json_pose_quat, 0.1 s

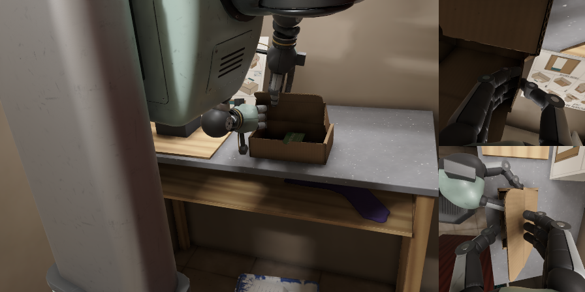R 550 65 193, 14 23 -96, 95 26 19, 40, tips 0 -30 145, 23 28 147, 0 28 147, -23 28 146. L 566 134 113, 95 5 -32, -9 99 -14, 0, tips 0 19 143, 23 7 143, 0 4 144, -23 -2 142. Base. Camera -403 -446 594, 71 54 -45, 56 -82 -9
{"right": {"position": [0.550, 0.065, 0.193], "rotation": [0.014, -0.594, -0.793, -0.133], "gripper": 0.040, "thumb": [0.000, -0.030, 0.145], "index": [0.023, 0.028, 0.147], "middle": [0.000, 0.028, 0.147], "ring": [-0.023, 0.028, 0.146]}, "left": {"position": [0.566, 0.134, 0.113], "rotation": [0.584, -0.078, 0.808, -0.028], "gripper": 0.000, "thumb": [0.000, 0.019, 0.143], "index": [0.023, 0.007, 0.143], "middle": [0.000, 0.004, 0.144], "ring": [-0.023, -0.002, 0.142]}, "base": [0.000, 0.000, 0.000]}

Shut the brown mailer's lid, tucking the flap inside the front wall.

{"right": {"middle": [0.000, 0.027, 0.147], "ring": [-0.023, 0.029, 0.146]}, "left": {"position": [0.565, 0.135, 0.113], "rotation": [0.584, -0.077, 0.808, -0.027], "thumb": [0.000, 0.007, 0.138], "index": [0.023, 0.012, 0.140], "middle": [0.000, 0.018, 0.135], "ring": [-0.023, -0.002, 0.141]}}
